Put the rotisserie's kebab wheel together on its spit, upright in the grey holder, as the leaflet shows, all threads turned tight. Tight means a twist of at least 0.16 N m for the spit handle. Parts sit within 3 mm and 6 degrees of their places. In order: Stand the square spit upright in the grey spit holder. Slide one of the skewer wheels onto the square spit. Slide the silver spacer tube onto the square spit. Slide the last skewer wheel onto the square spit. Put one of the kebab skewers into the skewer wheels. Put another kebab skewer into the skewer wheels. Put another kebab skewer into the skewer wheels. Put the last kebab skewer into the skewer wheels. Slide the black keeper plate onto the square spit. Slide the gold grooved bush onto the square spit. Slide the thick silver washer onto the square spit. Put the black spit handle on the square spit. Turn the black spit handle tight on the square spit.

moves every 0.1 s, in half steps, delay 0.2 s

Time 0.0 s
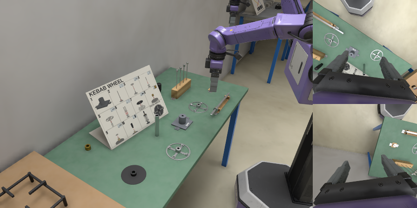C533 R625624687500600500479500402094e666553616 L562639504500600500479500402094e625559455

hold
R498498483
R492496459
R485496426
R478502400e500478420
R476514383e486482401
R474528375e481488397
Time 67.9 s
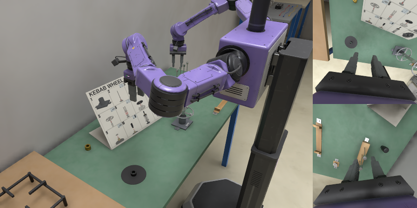C533 R529663605501600500400501506036e603569615 L478636473499600500556501583041e505585394

hold
hold
hold
hold
R502500499500500500464
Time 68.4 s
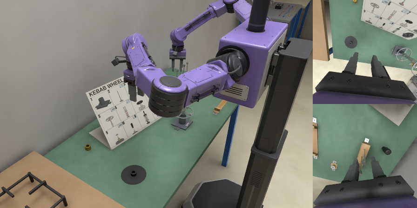C533 R529669605501600500400501506036e601572615 L478636473499600500556501583041e505585394

hold
hold
R500500500
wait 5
R500502500
hold
hold
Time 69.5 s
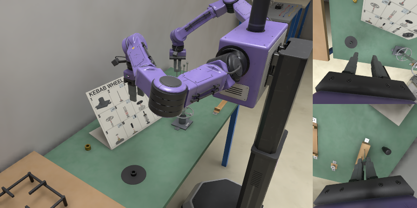C533 R529669605501600500400501506012e601572615 L478636473499600500556501583041e505585394

R500474500
R500444500
R500414500e530466497
R502396499500498500500
R502382499500494500500
R501370497500490500500e536454490
R500360491500484500500e534452487
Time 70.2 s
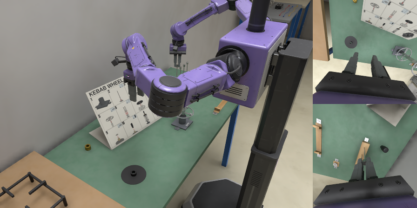C533 R529660605500600500400500506012e604568615 L478636473499600500556500583041e505585394

R500356479500478500500e529450482
R499366448500472500500e517450477
R499384414499466498500e503450471
R498408381499462498500e487452468
R496428361499460498500e474454464
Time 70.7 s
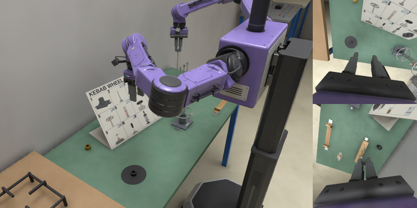C533 R529634603499600500400500496012e610559612 L478636473499600500556501583041e505585394

R495442351500460500500e468454461
R496448348500460500500e461456457
R497450345500462500500e457458453
R497450345500462500500e452460449
R497452345500462500500e449462443
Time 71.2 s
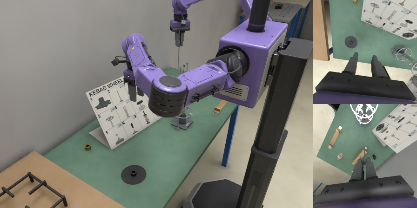C533 R528619578500600501404500471012e606550605 L478636473499600500556501583041e505585394

R497452345499460498500e446464438
R497454343497460499500e444466433
R496458344497462499500e441470427
R496472348498468501500e441476427
R498492360498474501500e442486429
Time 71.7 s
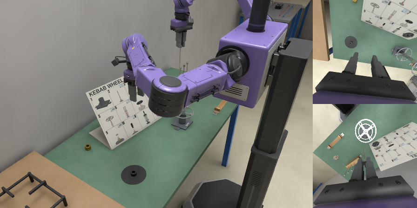C533 R527610549500600501415501448012e597542594 L478636473499600500556501583041e505585394

R499514392498482501500
R501528429
R499526464498494501500
R499518485
hold
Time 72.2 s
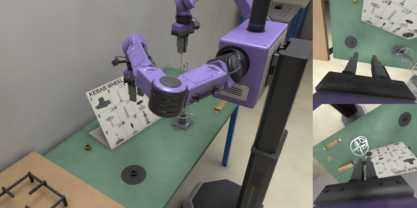C533 R527609525500600501425500434012e587539582 L478636473499600500556501583041e505585394

hold
hold
hold
hold
hold
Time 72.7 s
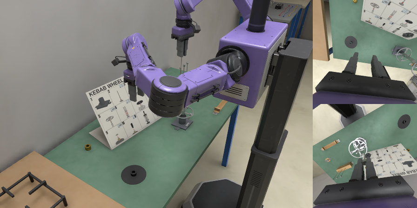C533 R526611523499600500425500433012e585540581 L478636473499600500556501583041e505585394

hold
R503500501
R503504501
R504508500501500502500
R503512501
R502514499
R500514500
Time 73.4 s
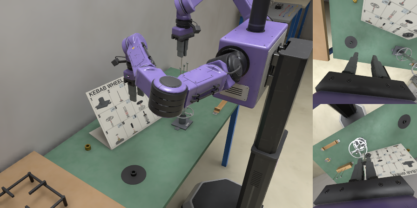C533 R527611523499600500425500433012e585540581 L478636473499600500556500583041e505585394

R500514500
R500514500
R500516500
R500516500
R500512500
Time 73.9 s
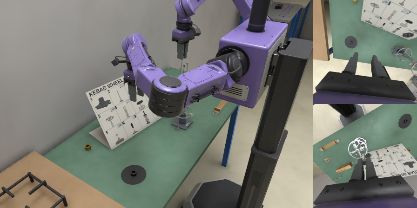C533 R527614523499600501425500433012e585540581 L478636473499600500556500583041e505585394

hold
hold
hold
hold
R501528502e489514508
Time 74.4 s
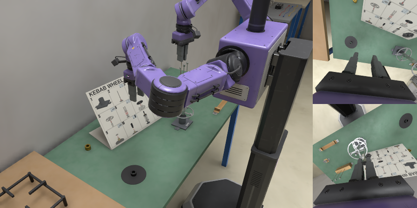C533 R527616523499600501425499433012e584541581 L478636473499600500556500583041e505585394

R501556502e478522510
R500586500e468530508
R500602500e463534504
R502612499e462538500
R502614499e460540497
R502608499e461538496
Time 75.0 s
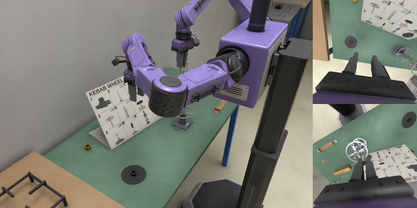C533 R527627523499600501425500433012e580544582 L478636473499600500556501583041e505585394

R503598501e463536495
R503576501
R500556500
R500540500
R500534500
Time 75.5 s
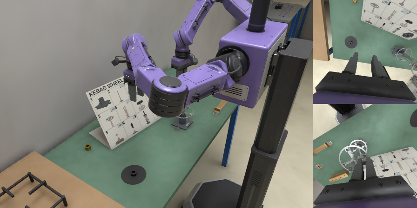C533 R527647523499600501425500433012e572552581 L478636473499600500556501583041e505585394

R500530500
R501526502
R500518500
hold
hold
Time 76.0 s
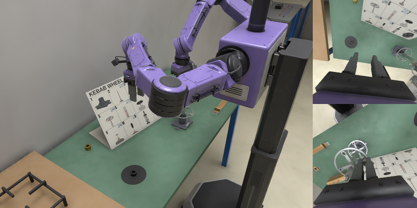C533 R527654523499600501425499433012e570554580 L478636473499600500556500583041e505585394

hold
hold
R503502501500500500520
hold
hold
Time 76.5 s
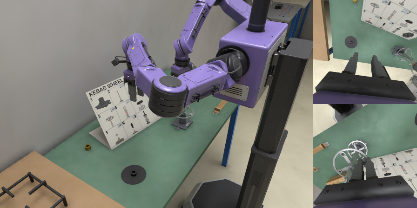C533 R527655523499600501425499433012e569555580 L478636473499600500556500583041e505585394

R500500500
R500484500
R500460500e515488510
R500432500e527476513
R501414502e535468515
R503402510500502500504e543462518
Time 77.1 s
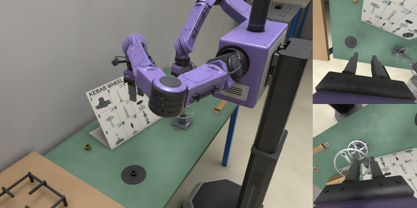C533 R527654523499600501425499433032e570554580 L478636473499600500556500583041e505585394

R504396525500506500500e553460524
R507398551499512498500e565462536
R508404579499520498500e578468549
R512424607499528498500e585478557
R513454627499536498500e586490563
